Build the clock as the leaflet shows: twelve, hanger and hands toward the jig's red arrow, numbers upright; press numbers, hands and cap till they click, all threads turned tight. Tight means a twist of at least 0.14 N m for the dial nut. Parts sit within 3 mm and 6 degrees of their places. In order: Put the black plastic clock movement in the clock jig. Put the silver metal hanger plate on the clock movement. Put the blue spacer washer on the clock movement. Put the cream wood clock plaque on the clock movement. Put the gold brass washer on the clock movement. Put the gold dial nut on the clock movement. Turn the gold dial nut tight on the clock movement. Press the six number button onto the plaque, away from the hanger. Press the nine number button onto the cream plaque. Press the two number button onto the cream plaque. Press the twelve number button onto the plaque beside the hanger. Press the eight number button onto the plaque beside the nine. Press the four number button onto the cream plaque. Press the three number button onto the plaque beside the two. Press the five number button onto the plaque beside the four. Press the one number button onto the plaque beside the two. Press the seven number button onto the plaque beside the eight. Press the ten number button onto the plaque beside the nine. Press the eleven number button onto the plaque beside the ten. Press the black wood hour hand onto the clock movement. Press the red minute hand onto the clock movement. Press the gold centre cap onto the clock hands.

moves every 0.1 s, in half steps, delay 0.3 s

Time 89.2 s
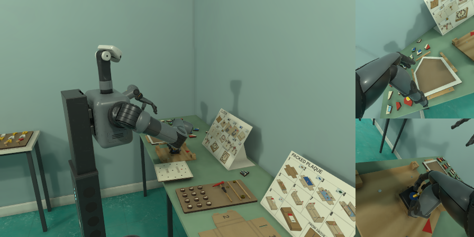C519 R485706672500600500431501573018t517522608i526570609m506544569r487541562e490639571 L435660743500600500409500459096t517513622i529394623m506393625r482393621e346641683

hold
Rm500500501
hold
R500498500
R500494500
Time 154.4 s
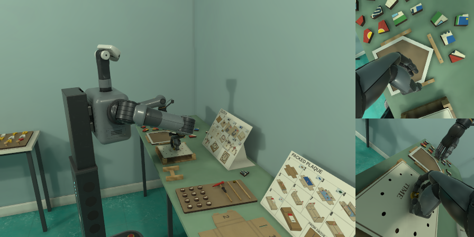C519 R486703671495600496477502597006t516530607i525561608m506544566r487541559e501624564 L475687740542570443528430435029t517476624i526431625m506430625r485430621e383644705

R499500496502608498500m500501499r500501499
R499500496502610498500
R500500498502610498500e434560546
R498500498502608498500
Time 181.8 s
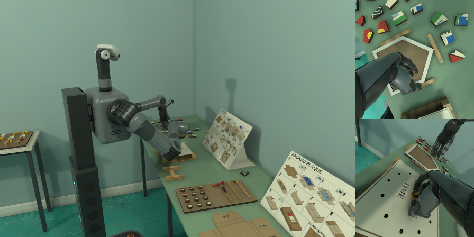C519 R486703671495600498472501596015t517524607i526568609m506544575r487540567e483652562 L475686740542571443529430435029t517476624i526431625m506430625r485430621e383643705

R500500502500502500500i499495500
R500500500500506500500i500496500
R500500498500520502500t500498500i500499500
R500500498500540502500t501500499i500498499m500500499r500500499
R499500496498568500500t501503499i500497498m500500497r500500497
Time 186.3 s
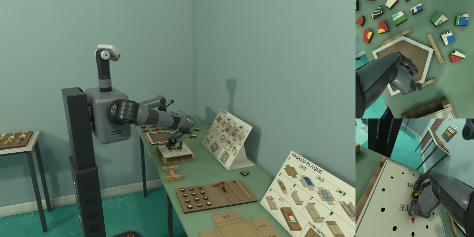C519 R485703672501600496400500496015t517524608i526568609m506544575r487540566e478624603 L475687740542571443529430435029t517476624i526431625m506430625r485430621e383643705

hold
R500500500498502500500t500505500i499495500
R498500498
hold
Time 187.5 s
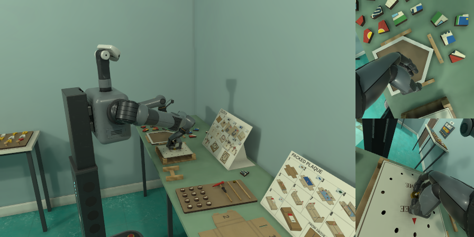C519 R485703671500600494404502528007t517529607i525561607m506544572r487540564e491627587 L475687740542570443529430435029t517476624i526431625m506430625r485430621e383644705

R502500498502590502500m500500497r500500497e520508425
R502500498502584502500t501505498m500500497e501532433
R499500496502584500500i500495498m500500497r500501498
R499500496502586500500
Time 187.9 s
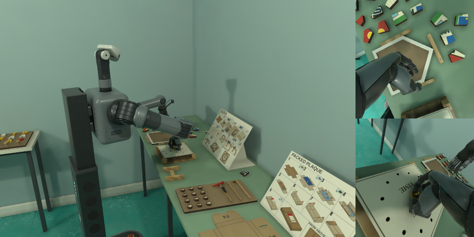C519 R486703671497600494448503585006t517530607i525561608m506544568r487540560e499628568 L475686740542570443528430435029t517476624i526431625m506430625r485430621e383643705

R500500498502592500500m500501498r500501499
R502500498502602498500
R499500496502606498500r500501499
R499500496500606498500
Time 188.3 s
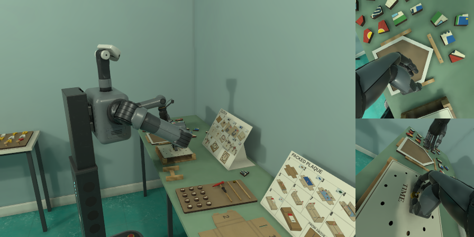C519 R486703670494600498508503600006t517530607i525561608m506544565r487541558e493641558 L475686740542570443529430435029t517476624i526431625m506430625r485430621e383643705

R499502496500606498500e432550552
R497500496500606498500e441530567
R497500496498602498500
R497500496498596498500e438510579
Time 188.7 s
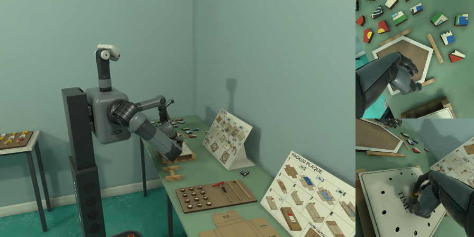C519 R486703670494600503576503565007t516530607i525561608m506545564r487542557e478655563 L475686740542571443529430435029t517476624i526431625m506430625r485430621e383643705

R496500499498582498500
R496500499498562498500e466492557
R498500498498534498500
R500500498498512498500
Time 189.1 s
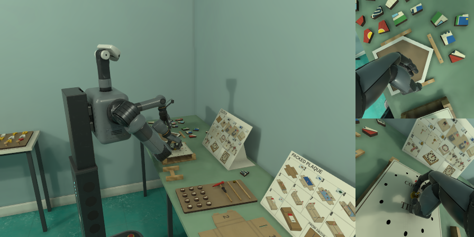C519 R485703670497600506600503498007t517529607i525561608m506545564r487542557e466658578 L475686740542571443529430435029t517476624i526431625m506430625r485430621e383643705

hold
hold
Rt502504499i500496498
R500500500500496500500t501501500i500499500
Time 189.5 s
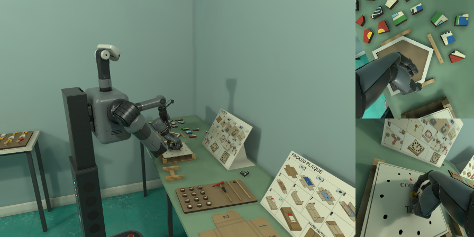C519 R485703669500600505597502475007t517530607i525561608m506545564r487542557e464657582 L475686740542571443529430435029t517476624i526431625m506430625r485430621e383643705

R500500500500480500500t500499500i500501500
R502500500500458500500t500499500i500501500
R504500501500432500500t499498500i500502500e553496444
R504498501500412500500t499497500i500502500
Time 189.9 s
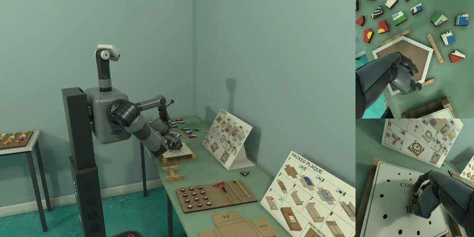C519 R485703670500600505598501482008t517529608i525562609m506545564r487542557e465657581 L475686740542570443529430435029t517476624i526431625m506430625r485430621e383643705

R504498501500402502500t500495500i501504500
R503498504500396502500t500495500e571464430
R501498504502394502500t500499500i500503500m500499504r500499503
R501498504502394502500t500501500i500502500m500499505r500499505
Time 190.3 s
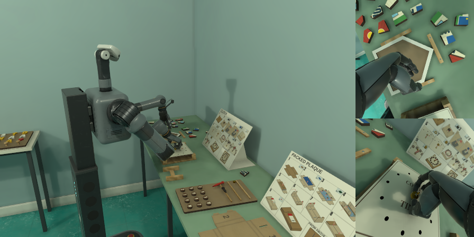C519 R486703670497600503591502541013t516525607i526564609m506545564r487542557e477655567 L475686740542570443528430435029t517476624i526431625m506430625r485430621e383643705

R501498504500394502500t501502500m500500506r500498506e565430477
R501496506500396502500m500500505r500499505
R501498506502408502500m500500504r500499504
R501498504502418502500m500499503
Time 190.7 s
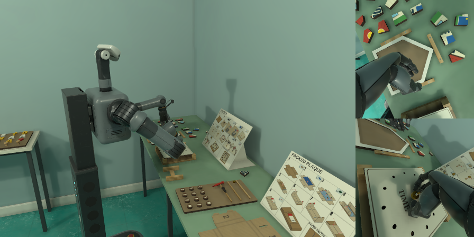C519 R486703670495600499534503594015t517524607i526567608m506544569r487541561e491643558 L475686740542571443528430435029t517476624i526431625m506430625r485430621e383643705

R500498502500422502500m500500502r500500502
R501498504500424502500
R499498504500422502500i500501501m500500501
R494498503498416500500
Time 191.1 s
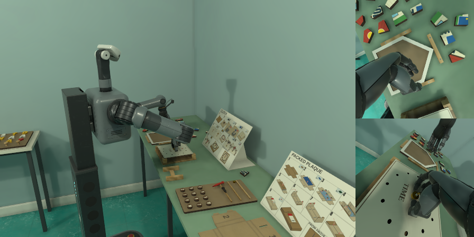C519 R486704671496600496471502596014t517525607i526567608m506544573r487540565e500626565 L475686740542571443529430435029t517476624i526431625m506430625r485430621e383643705

R492498503498404500500
R492498501498400502500
R492500501498402502500
R492500499498412502500
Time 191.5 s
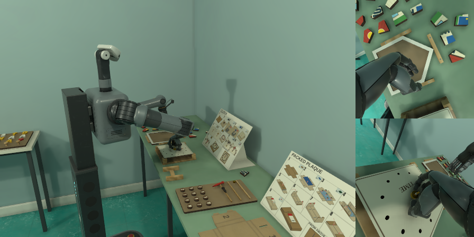C519 R486703671499600495419502559015t517525607i526568609m506544574r487540566e496626579 L475686740542571443529430434029t517476624i526431625m506430625r485430621e383643705

R492500499498430500500
R494498497498454498500
R497498496498480498500
R500500498
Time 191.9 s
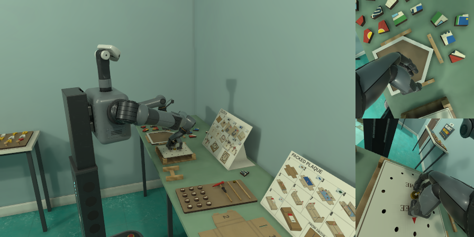C519 R485703672501600495400500499015t517525607i526568609m506544574r487540566e481624601 L475687740542571443529430435029t517476624i526431625m506430625r485430621e383643705

hold
Ri500499499m500500501r500500501
Rt500505500i500495500
hold
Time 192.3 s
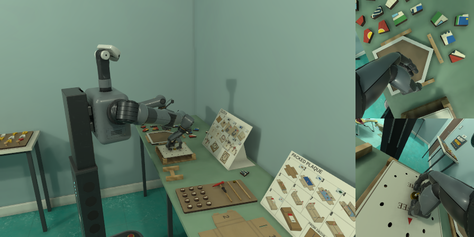C519 R484703671502600495400501490015t517525607i526568609m506544574r487540566e478623604 L475686740542571443529430435029t517476624i526431625m506430625r485430621e383643705

R500500500500502500500i500495500
Rt500499499i500500499
R500500500500512500500t500501499i500499499m500500498r500500498
R500500500500530500500t501503498i500497498m500500497r500500497e543504460
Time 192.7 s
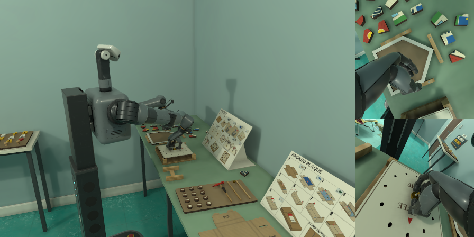C519 R484703671502600494400501491009t517528608i525563609m506544575r487540567e478623604 L475686740542570443529430435029t517476624i526431625m506430625r485430621e383643705

R504500499500556500500t501505498i500496498r500500497
R506498499502582500500t501506498i500495498m500500497r500500497
R506498499502598500500m500500497r500500497e571510387
R504498497502604502500t501505499m500500497r500500497
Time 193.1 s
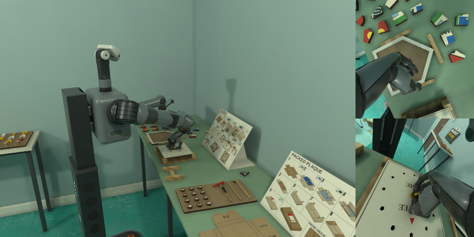C519 R485703672501600494401502514007t517529606i525562607m506544572r487540564e486624596 L475687740542570443528430435029t517476624i526431625m506430625r485430621e383644705

R502498498502598502500i500495499m500500497r500500497e546488409
R502498498502588502500m500500497r500500497
R502500498502580502500t501505499m500500497e516506439
R500500498502576500500i499494498m500500497r500501498e500532443
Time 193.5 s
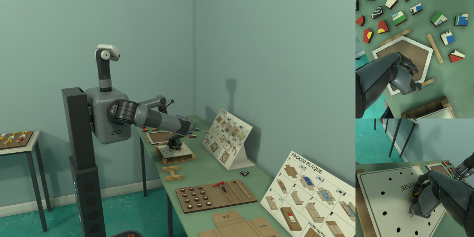C519 R486703671497600494436503577006t517530607i525561608m506544569r487540561e498624574 L475686740542570443528430435029t517476624i526431625m506430625r485430621e383643705

R499498496502574500500
R500500498502578500500m500501498r500501498
R500500498502588498500
R500500498502600498500i500496498m500501498r500501499
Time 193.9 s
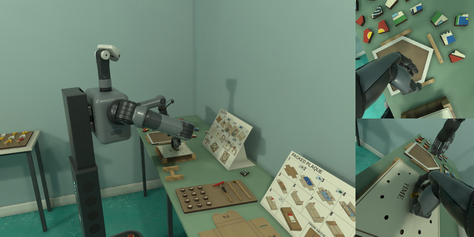C519 R486703671494600496488503599006t516530607i525561609m506544565r487541558e499629562 L475686740542570443529430435029t517476624i526431625m506430625r485430621e383643705

R499500496502606498500t503504498r500502499
R499500496502608498500i500497498r500501500
R500500498500606498500t503503499m500500501e434552551
R498500498498606498500t502504499e441532569
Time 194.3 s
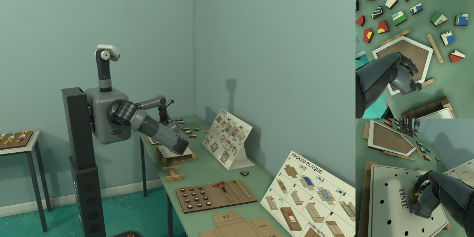C519 R486703670494600501556503583006t516530607i525561609m506545563r486542556e488647559 L475686740542571443529430435029t517476624i526431625m506430625r485430621e383643705

R498500498498602498500t501505499i499495498e444518576
R496498499497594496500t501506498
R496498499497580496500i500494498m500500499
R498500498498560498500
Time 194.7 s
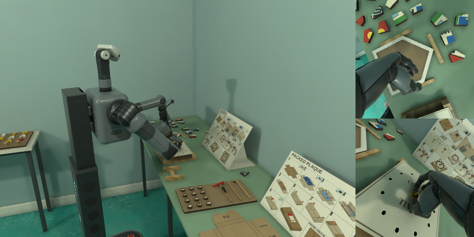C519 R486703670496600505598503520007t517530607i525561608m506545564r486543557e476655572 L475686740542571443529430435029t517476624i526431625m506430625r485430621e383643705

R498500498498532498500
R500498500500510498500
R500498500500502500500t502503499i500497499
Rt502502500i500498499m500499502r500500502
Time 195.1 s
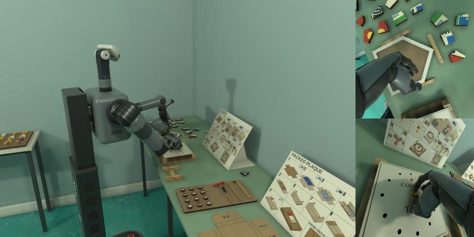C519 R485703669499600505597502476006t516530607i525561609m506545563r486543557e466656582 L475686740542571443529430435029t517476624i526431625m506430625r485430621e383643705

hold
R500500500t500501500i500499500m500500501r500499500
R500500500500496500500t499500500i500500499m500501499r500500499
R502500500500480500500t499499500i500501500
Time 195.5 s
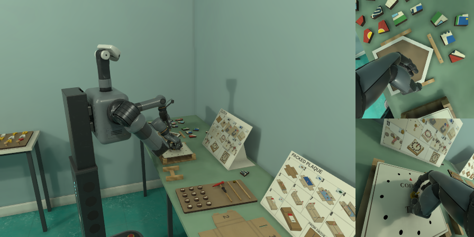C519 R485703669499600505597502475007t517529608i525561609m506544565r487543558e466656583 L475686740542571443529430435029t517476624i526431625m506430625r485430621e383643705

R502500500500460500500t500498500i500502500e534498467
R502500500500436500500t500497500i500502500m500500499
R504498501500418500500t501495500i501506500m500499502r500499501
R504498501502408500500m500499505r500499505e565476430
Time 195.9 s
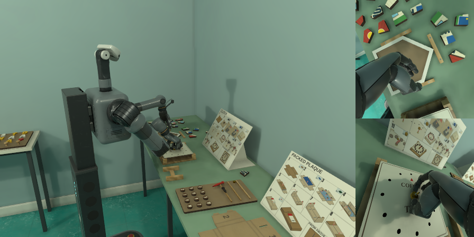C519 R485703670499600504600502490009t516528608i525563609m506545564r486542557e469656579 L475687740542570443528430435029t517476624i526431625m506430625r485430621e383643705

R502498502502406500500t501499500m500500506r500498506
R503498504500404502500i500501500m500500506r500498506
R501498504500404502500m500500506r500499505e558450456
R501500504502408502500
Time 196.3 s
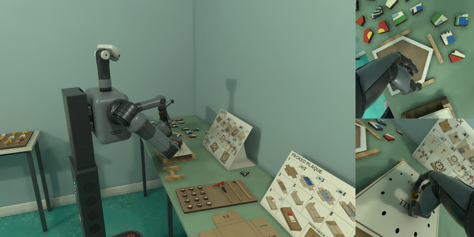C519 R486703670497600503585501553016t517524608i526568609m506544568r487541561e482651565 L475686740542570443528430435029t517476624i526431625m506430625r485430621e383643705

R501498504502416502500m500500503
R501498504502430502500
R501498504500446502500
R500498502500470502500
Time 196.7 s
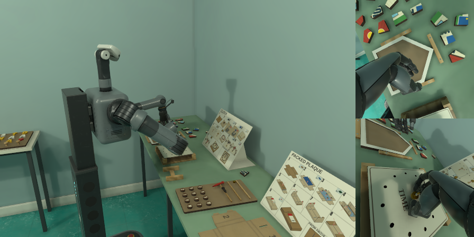C519 R486703670495600500532502595015t517525608i526568609m506544574r487540566e493640559 L475686740542571443529430435029t517476624i526431625m506430625r485430621e383643705

hold
hold
hold
hold
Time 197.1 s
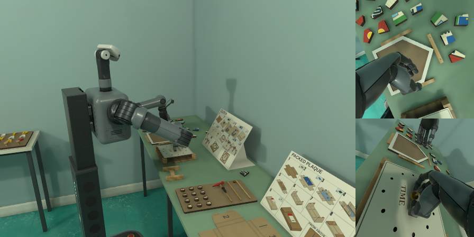C519 R486703671494600498507502600015t517525608i526568609m506544574r487540566e497633560 L475687740542570443529430435029t517476624i526431625m506430625r485430621e383643705

Rt501503500i500497500r500500501
R500502502502502498500t500505500i499495500
hold
R500500500500504500500t500500499
R500500498500518500500t501500499i500499499r500500499
